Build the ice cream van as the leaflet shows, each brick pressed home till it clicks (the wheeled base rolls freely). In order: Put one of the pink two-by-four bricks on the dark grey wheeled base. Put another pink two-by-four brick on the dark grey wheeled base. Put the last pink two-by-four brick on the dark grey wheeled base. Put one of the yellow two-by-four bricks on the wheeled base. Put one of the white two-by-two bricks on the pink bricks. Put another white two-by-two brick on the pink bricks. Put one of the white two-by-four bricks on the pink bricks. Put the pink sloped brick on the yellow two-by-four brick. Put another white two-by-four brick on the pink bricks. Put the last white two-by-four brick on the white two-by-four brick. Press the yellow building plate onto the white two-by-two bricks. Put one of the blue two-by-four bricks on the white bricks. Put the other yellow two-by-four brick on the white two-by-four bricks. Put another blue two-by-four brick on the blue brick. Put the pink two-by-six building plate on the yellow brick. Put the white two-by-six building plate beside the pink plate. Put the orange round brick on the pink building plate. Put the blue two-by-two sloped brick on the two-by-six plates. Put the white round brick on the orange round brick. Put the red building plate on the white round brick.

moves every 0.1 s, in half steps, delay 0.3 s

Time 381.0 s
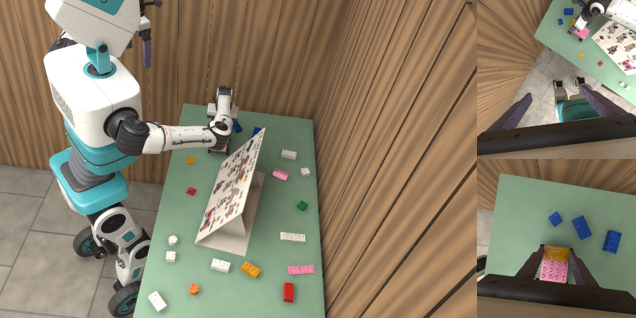C548 R518854608502598521600500493063e511773521 L434753594500600500561500421128e397720650

hold
hold
hold
hold
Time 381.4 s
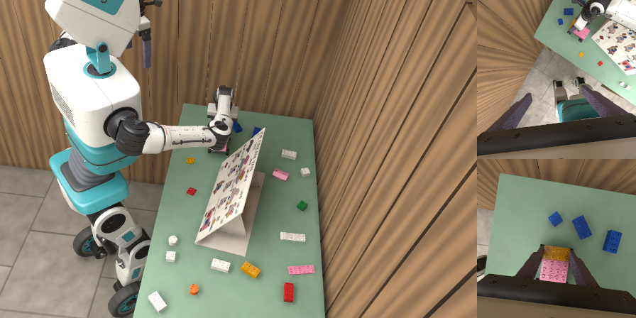C548 R518854608502598521600500493063e511773521 L434752594500600500561500421128e397720650

hold
hold
hold
R500478500
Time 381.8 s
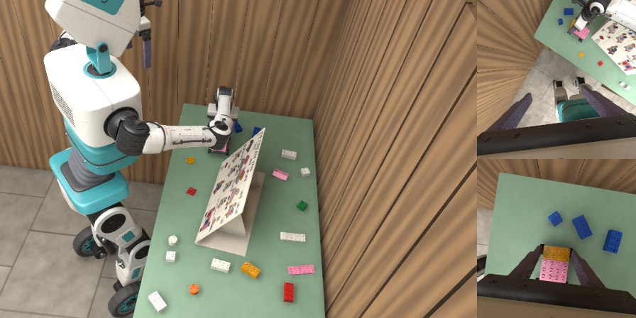C548 R518855608501598521600500493077e511773521 L434753594500600500561500421128e397720650

R500456494500498500500
R491446464500488500500
R481452429500476500500
R476472401500468500500
R470494383499464502473
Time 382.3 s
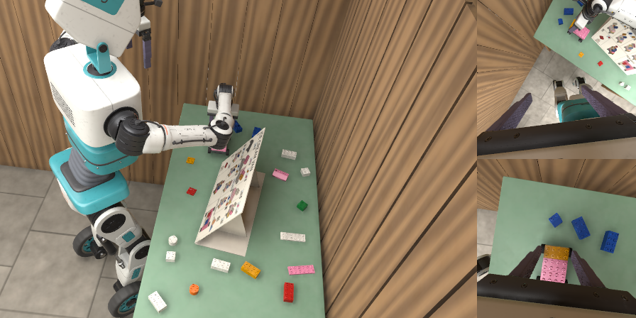C548 R518850608501598521600500494077e512771520 L434753594500600500561500421128e397720650

R466506377497464503500
R465508374497464503500
R465506374499462502500
R467506375499462502500
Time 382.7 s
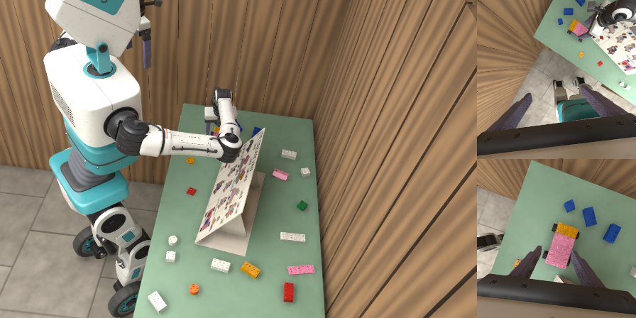C548 R513843588498598522599499516077e520768499 L434753594500600500561500421128e397720650

R467508375496464502500
R467508375496464502500
R465508374499464502500e473468393
R467506372499464502500e463466392
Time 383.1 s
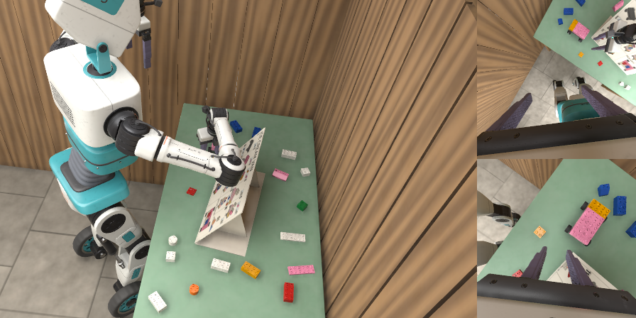C548 R506844561492598520591499542050e521766474 L434753594500600500561500421128e397720650

R468506374499462502500e452468396
R467506375497462503500
R468506376497464503500
R467506375497464500500
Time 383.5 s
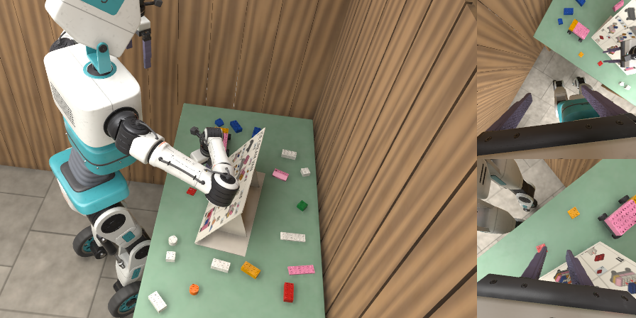C548 R499845533487598517576499565050e515760449 L434753594500600500561500421128e397720650

R467506375498464499500
R468506376499464502500
R471504376499464502500
R470504378499464502500
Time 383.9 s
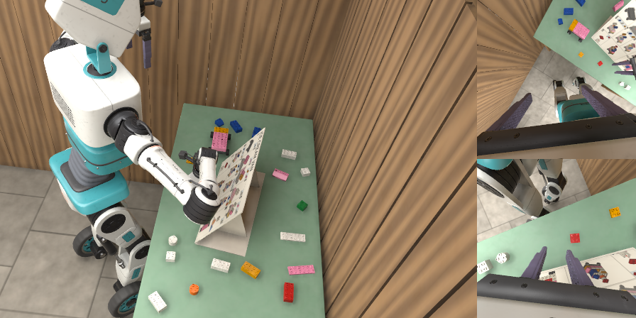C548 R491846505483598512554500584050e500751428 L434753594500600500561500421128e397720650

R470506378499464502500e413438466
R470508380497466500500e422446478
R476516396498468499500e445456490
R482524416500474500500e472474500
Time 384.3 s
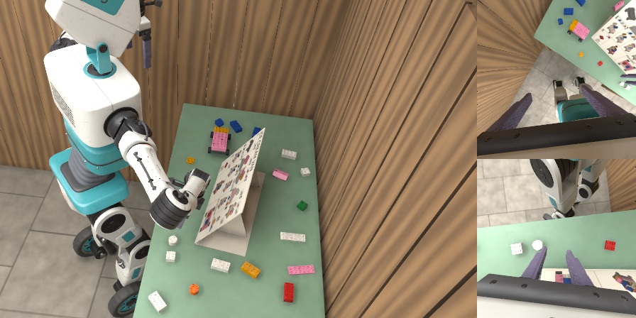C548 R484847478480598507530500595050e480737415 L434753594500600500561500421128e397720650

R487528447499482502500
R494528476499488502500
R499518492
R501506498
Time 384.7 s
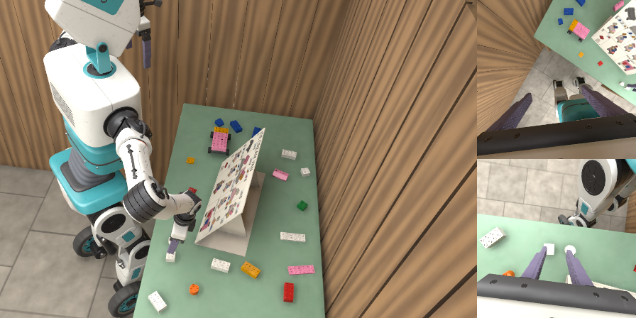C548 R479851455480598502507500600050e467727412 L434753594500600500561500421128e397720650

R498500499
R500500500
hold
hold
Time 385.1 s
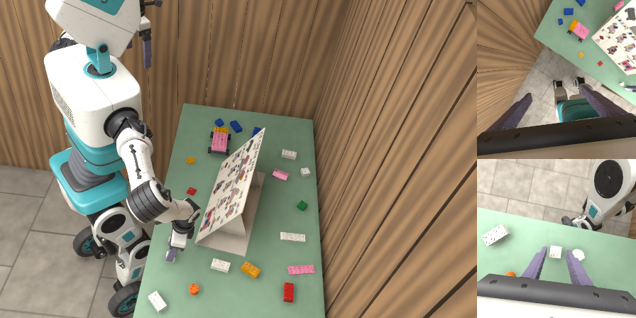C548 R478855451479598500501500600050e469728413 L434753594500600500561500421128e397720650

hold
R501512498
R501524498500498500500
R501528498
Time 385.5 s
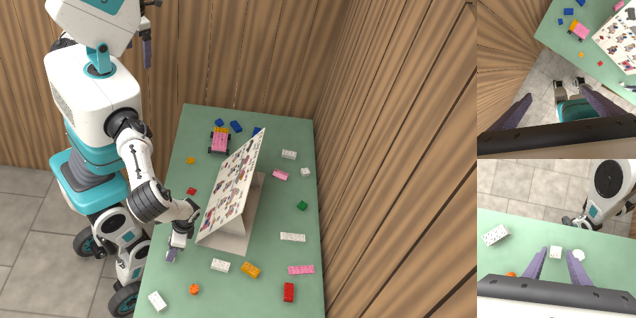C548 R478855451479598500501500600050e469728413 L434753594500600500561500421128e397720650

R503524500
R500514500
R500508500
hold
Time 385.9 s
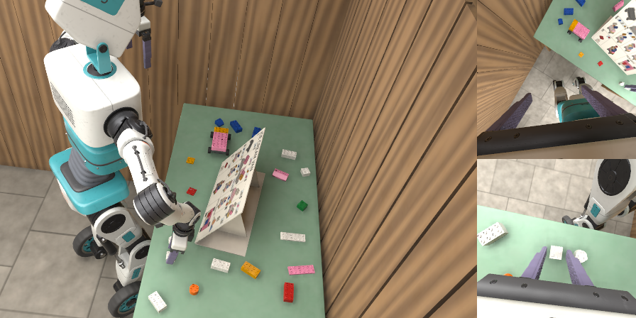C548 R478859451479598500501500600050e473731413 L434753594500600500561500421128e397720650

hold
R500500500498500499460
R500500500498500499460
R500500500500500500460
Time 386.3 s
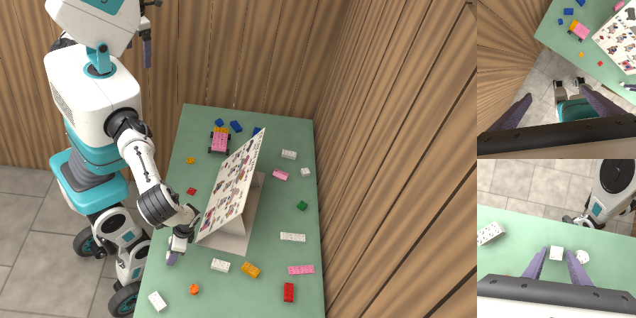C548 R479861451479598500501500600050e475732414 L434753594500600500561500421128e397720650

R500498500500500500460
R500498500500500500490
R500500500500500500490
R500500500500500500490
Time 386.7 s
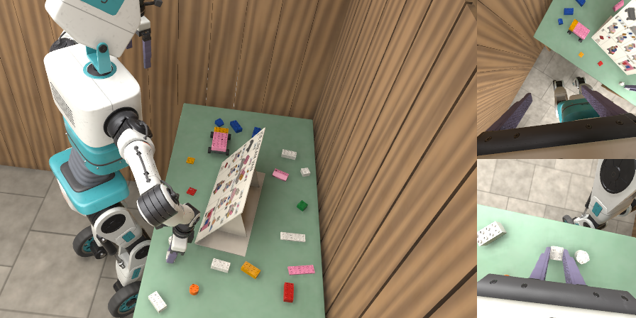C548 R479861451479598500501501600031e475733414 L434753594500600500561500421128e397720650

hold
R500500500
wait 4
R500478500
R500454506
R507442532e470480493
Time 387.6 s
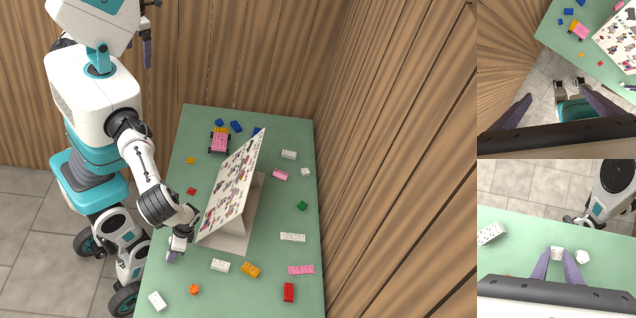C548 R478861451479598499501501600030e475732414 L434753594500600500561500421128e397720650

R515440563e488502495
R522458592
R527478614
R529488624502502501500
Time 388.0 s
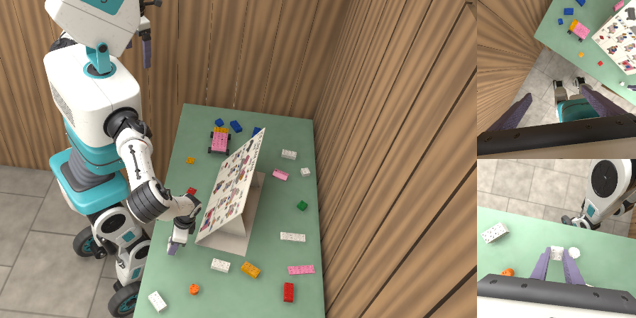C548 R480851456480598499501501600030e470728413 L434752594500600500561500421128e397720650

R530492625
R530494622501502498500
R530492622
R530492625
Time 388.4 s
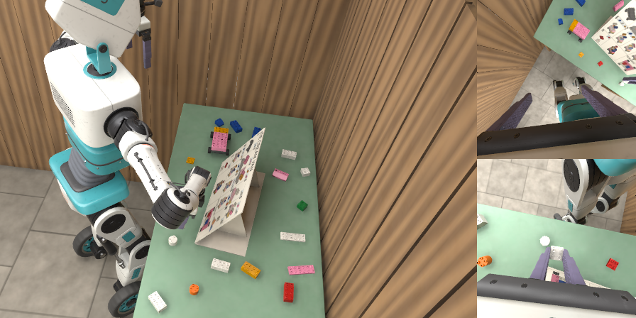C548 R486846481479598499501501600030e484739417 L434753594500600500561500421128e397720650

R529492624e581548603
R530492622500502500500
R530490622
R529492624
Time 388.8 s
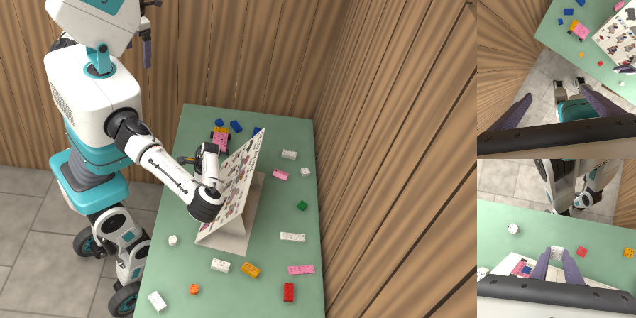C548 R492844508479598500502501600030e505755434 L434753594500600500561500421128e397720650

R529492624
R529492624501502498500
R532492624
R530492622
